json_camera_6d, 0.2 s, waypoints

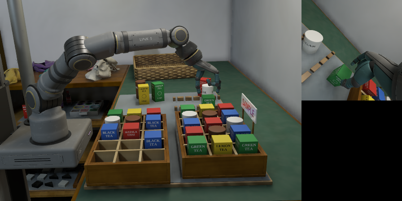R 200 -35 1069, 5 95 31, 100 -3 -5, 34, tips 13 8 104, 13 71 105, 5 37 62. Base. Camera 415, -4 -95 -31
{"arm": {"position": [0.200, -0.035, 1.069], "rotation": [0.038, -0.311, 0.950, 0.998, -0.031, -0.050], "gripper": 0.034, "thumb": [0.013, 0.008, 0.104], "index": [0.013, 0.071, 0.105], "middle": [0.005, 0.037, 0.062]}, "base": [0.000, 0.000, 0.000]}

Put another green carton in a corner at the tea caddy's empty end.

{"arm": {"position": [0.200, -0.029, 1.071], "rotation": [0.038, -0.312, 0.949, 0.998, -0.032, -0.050], "gripper": 0.034, "thumb": [0.013, 0.008, 0.104], "index": [0.013, 0.071, 0.105], "middle": [0.005, 0.037, 0.062]}, "base": [0.000, 0.000, 0.000]}
